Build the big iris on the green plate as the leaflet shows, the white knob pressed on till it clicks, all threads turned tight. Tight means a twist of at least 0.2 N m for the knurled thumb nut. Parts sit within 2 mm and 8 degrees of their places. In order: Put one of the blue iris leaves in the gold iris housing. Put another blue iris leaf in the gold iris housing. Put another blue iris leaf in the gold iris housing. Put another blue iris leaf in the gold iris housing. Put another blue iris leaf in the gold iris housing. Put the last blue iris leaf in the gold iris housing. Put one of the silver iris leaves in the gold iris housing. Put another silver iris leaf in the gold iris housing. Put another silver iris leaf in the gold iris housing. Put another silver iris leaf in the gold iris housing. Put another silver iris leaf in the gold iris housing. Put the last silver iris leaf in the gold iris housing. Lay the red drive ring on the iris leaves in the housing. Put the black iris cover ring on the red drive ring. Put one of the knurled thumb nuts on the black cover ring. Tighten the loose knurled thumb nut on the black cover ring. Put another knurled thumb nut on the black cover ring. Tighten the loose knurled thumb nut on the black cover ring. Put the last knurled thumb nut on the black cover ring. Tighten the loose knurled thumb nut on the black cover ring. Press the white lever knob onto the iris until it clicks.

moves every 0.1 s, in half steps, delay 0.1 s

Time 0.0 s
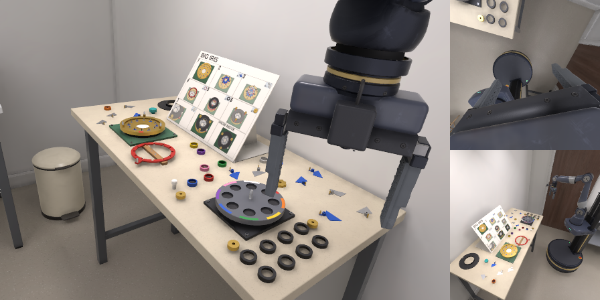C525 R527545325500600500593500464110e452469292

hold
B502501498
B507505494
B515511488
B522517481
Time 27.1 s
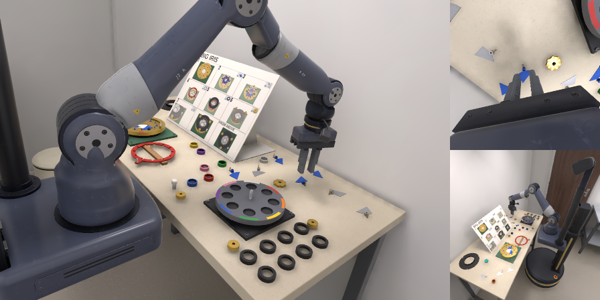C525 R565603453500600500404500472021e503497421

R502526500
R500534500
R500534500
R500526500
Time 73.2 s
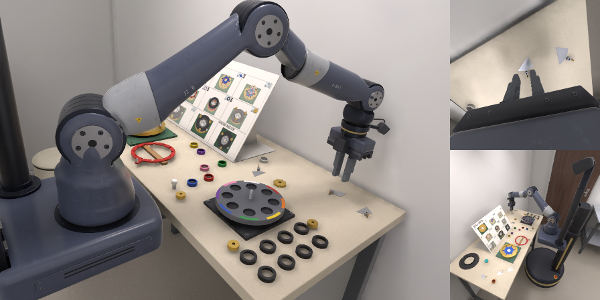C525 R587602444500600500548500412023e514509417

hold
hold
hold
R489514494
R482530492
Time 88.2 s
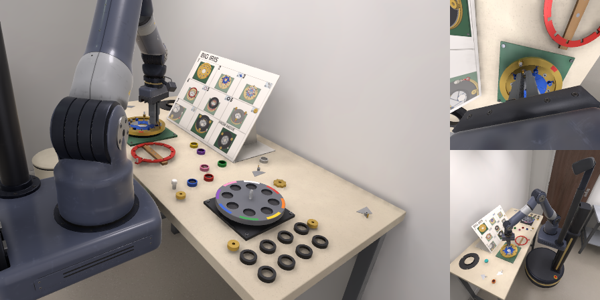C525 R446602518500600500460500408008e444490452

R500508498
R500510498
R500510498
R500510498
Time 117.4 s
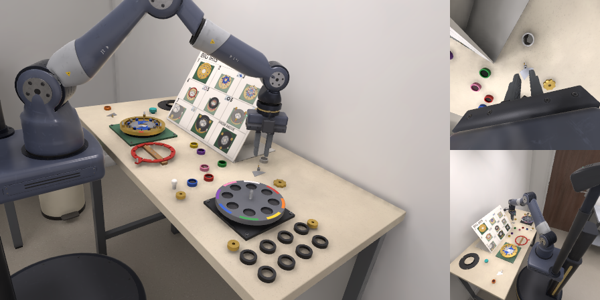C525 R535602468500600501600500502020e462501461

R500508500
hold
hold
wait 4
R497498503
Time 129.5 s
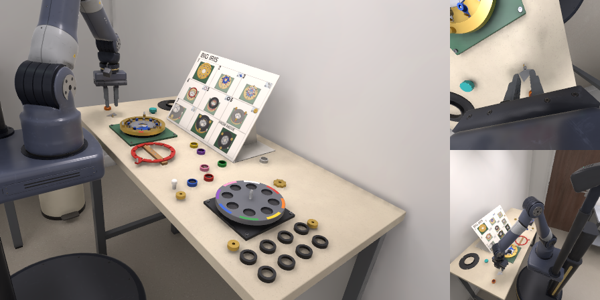C525 R399603554500600500412500452022e395479502

R500536500
R500538500
R502530498
R502518498
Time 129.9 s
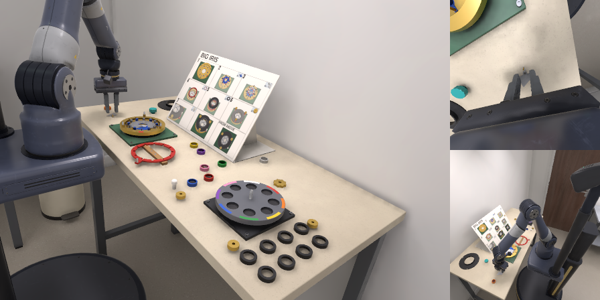C525 R399611554500600500412500452022e396483507

R502506498
hold
R500500498
R500500498500498500479
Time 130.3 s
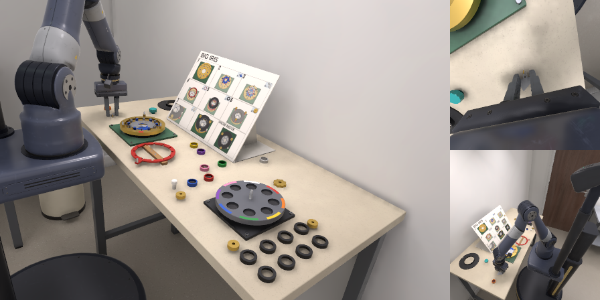C525 R399613554500600500412500452022e396483508

hold
R500498500500500500500
hold
hold
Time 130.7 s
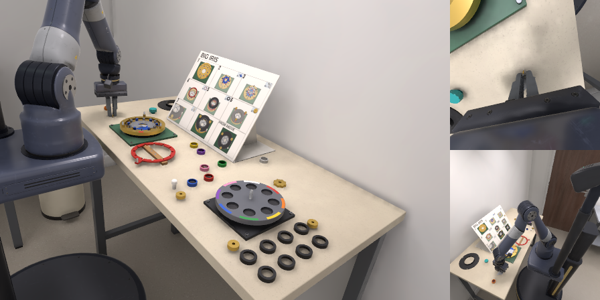C525 R399613554500600500413500451008e396483508

hold
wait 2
R502486498
R502470498
R505448493
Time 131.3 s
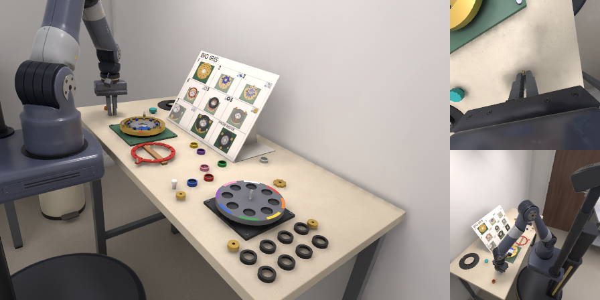C525 R399610554500600500413500451008e396482506

R510434488500502500500
R523436473500508500500
R538446455500512500500
R556466435500514500500
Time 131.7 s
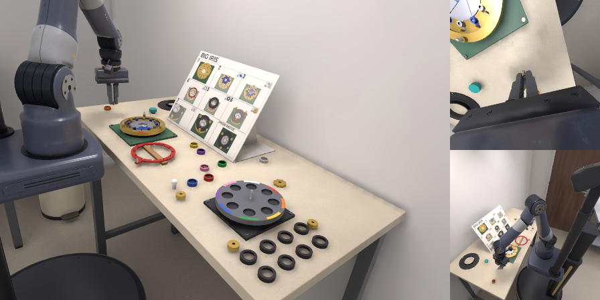C525 R404597549500600501410500456008e397475493

R569486420500518500500
R575496412498520500500
R577500410498520500500
R577500410500520498500
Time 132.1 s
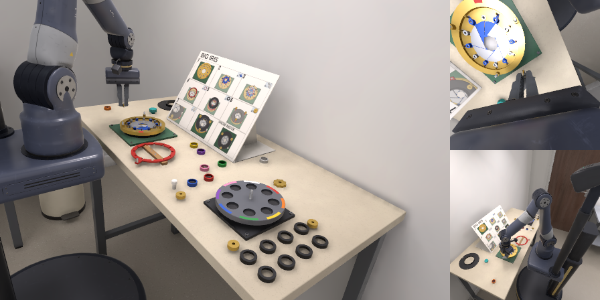C525 R420595531499600500405499469008e401471481

R573502413500520498500
R565508423498518498500
R558516435498516498500
R541522454500512498500
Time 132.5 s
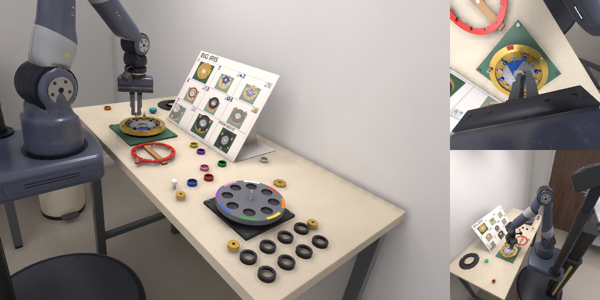C525 R435596514499600500401499483008e405470474

R525528472
R512524487500502500500
R503518495
hold
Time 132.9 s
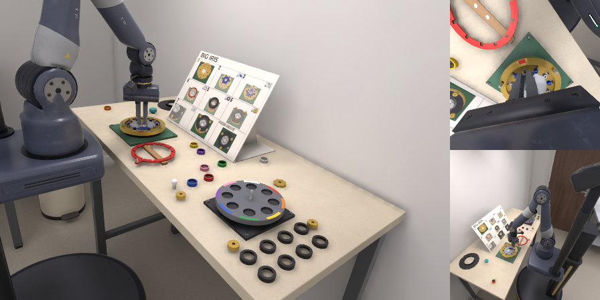C525 R438602511499600500401499486008e410471477

hold
hold
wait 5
R500504500500500498500
R498510500
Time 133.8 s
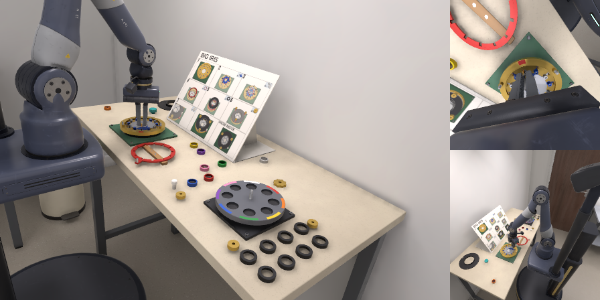C525 R438602511500600500401500486008e410471477

R498512500
R500512498
R500512498
R500510498
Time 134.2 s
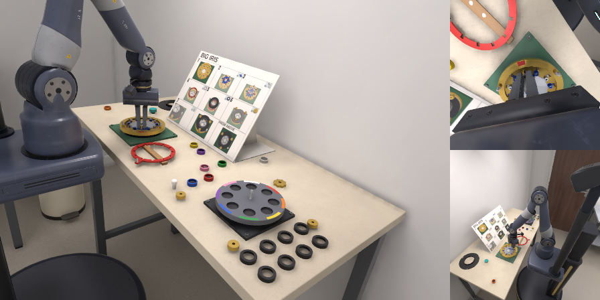C525 R438605511500600500401500486008e412472480

R500506500
R502504500
hold
hold
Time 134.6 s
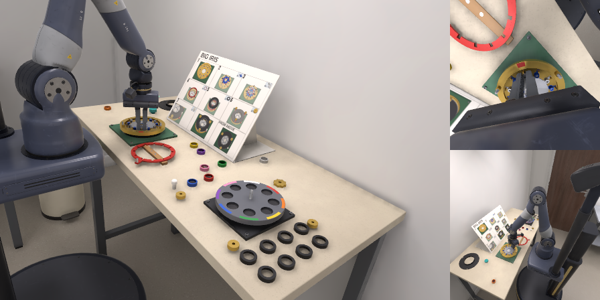C525 R438606511500600500401500486008e413473480

R500502498500500500510
R500502498500500500506
hold
hold
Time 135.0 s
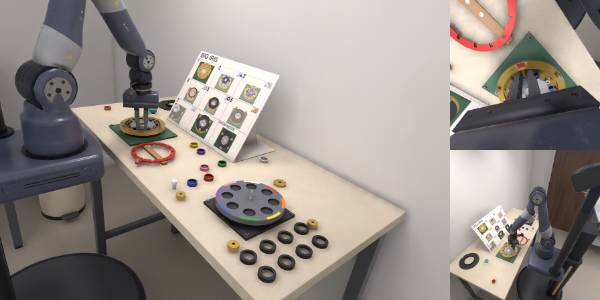C525 R438606511500600500401500486014e413473481

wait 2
R500494500
R502486498
R503472493500502500500
R503460483500506500503
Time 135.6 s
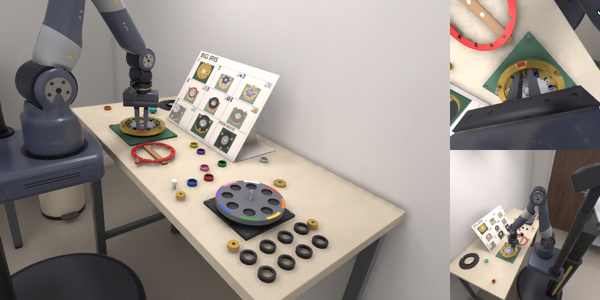C525 R438604510500600500401500486014e410472478

R504458462500512500500
R509462439500518500500
R514474413500526500500
R516488394500532500505
